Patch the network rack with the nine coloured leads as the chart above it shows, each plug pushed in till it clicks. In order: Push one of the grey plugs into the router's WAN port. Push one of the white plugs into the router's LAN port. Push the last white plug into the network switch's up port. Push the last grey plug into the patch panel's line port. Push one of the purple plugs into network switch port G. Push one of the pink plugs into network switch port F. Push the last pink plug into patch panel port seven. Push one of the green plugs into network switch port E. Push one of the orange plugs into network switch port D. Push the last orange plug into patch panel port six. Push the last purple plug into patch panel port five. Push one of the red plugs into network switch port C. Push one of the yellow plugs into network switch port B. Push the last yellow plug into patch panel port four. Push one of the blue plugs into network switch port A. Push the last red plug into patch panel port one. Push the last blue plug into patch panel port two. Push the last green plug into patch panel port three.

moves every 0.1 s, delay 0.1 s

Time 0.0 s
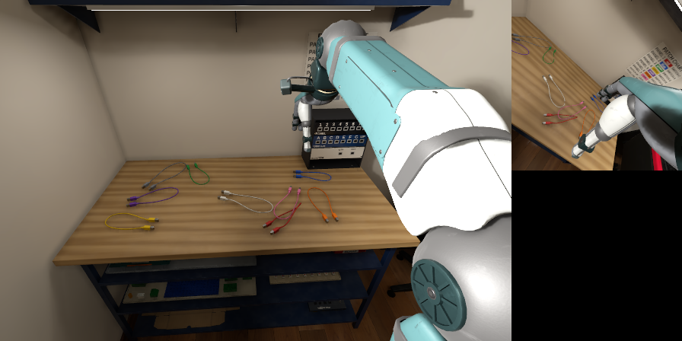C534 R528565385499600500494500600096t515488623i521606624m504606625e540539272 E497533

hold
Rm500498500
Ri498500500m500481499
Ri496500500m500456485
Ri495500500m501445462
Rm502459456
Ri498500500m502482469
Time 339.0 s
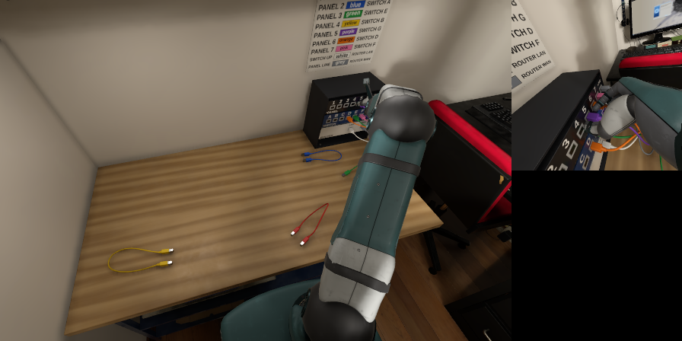C549 R604634453472557577595507530014t514526624i515569625m507543571e560565330 E485549

R479484464492499504500i500497500m500500502
R476486460490499505500i501493500m500500502
R475489460488499505500m500501502
R476491463489498504500i501495500
R479492467490498504500
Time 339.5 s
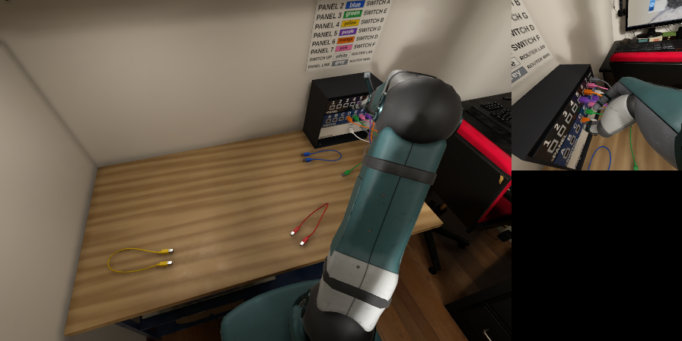C549 R593627434467566568594518529015t515526625i515569626m506543574e553549316 E485549

R484494475492499503500
R489496483494499502500i500499499
R494499492
R497500498
R499500500
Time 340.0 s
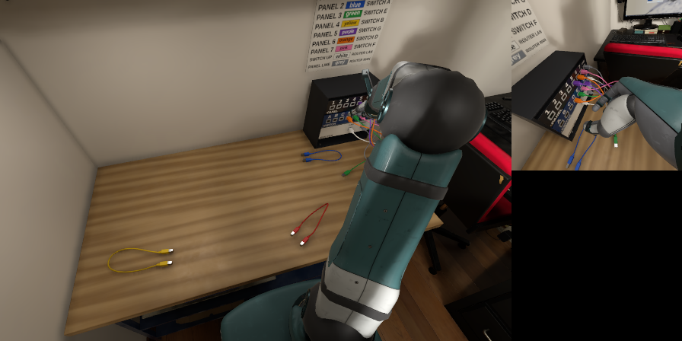C549 R586625422463572559593525528013t515526625i516566625m506544574e549543307 E485549

hold
R500499500
R500496500e500497500
R500491500e500491500
R500485500e500485501
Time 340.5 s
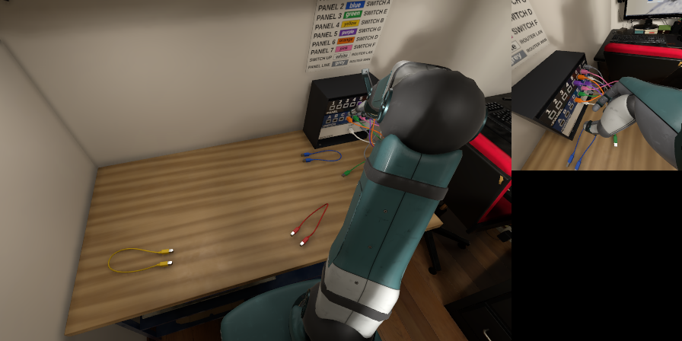C549 R586624422463572559593525528013t515526625i516566625m506544574e549543307 E485549

R500480500e500481500
R500476500e500479499
R500475500e499478499
R500477500e500479500
R500479500e500480500
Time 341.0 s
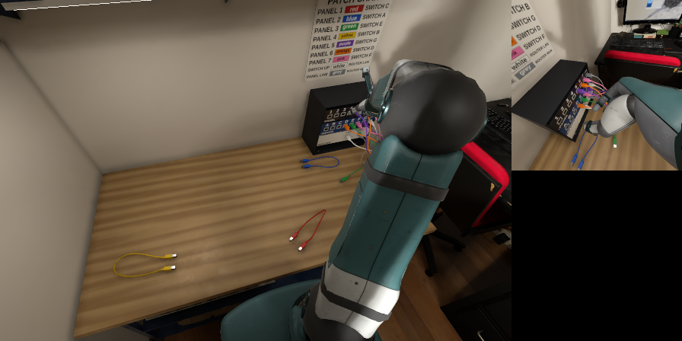C549 R586623422463572559593525528013t515526625i516566625m506544574e549544306 E485549

R500480500e500480500
R500480500e500480500
R500481500e500480501
R500480500e500480501
R500480500e500480500
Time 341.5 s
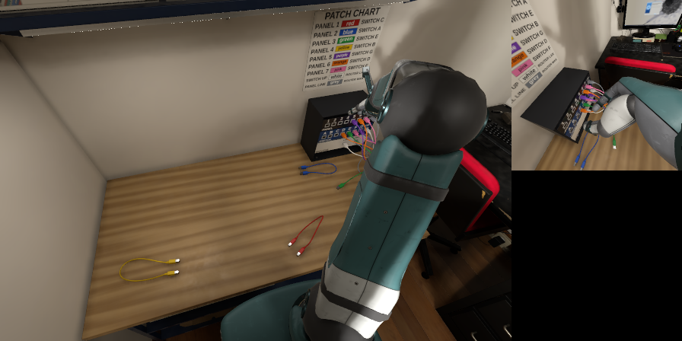C549 R586623422463572559593525528013t515526625i516566625m506544574e548544306 E485549

R500480500e500480500
R500479500e500480500
R500480500e500480500
R500480500e500480500
R500481500e500480501
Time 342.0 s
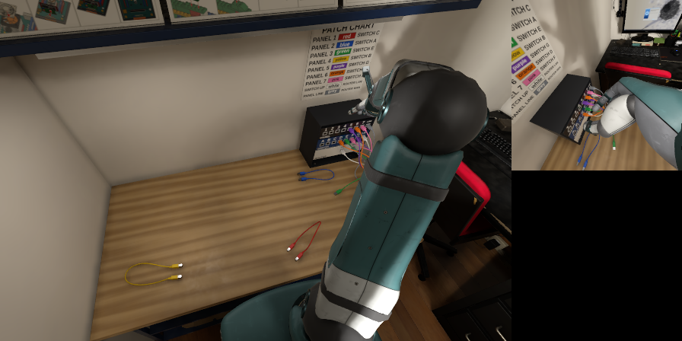C549 R586623422463572559593525528013t515526625i516566625m506544574e548544306 E485549

R500481500e500480501
R500484500e501481502
R500490500e501485502
R500496500
hold
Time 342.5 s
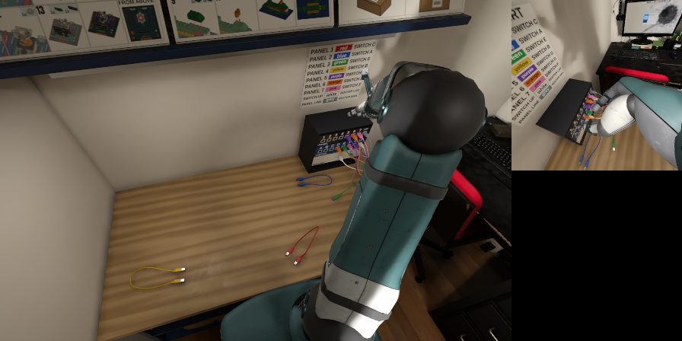C549 R586625422463572559593525528013t515526625i516566625m506544574e549543307 E485549

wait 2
R500499500
R499500499
R496508494498497498500
R491518487497493494500
R486530478496488490500
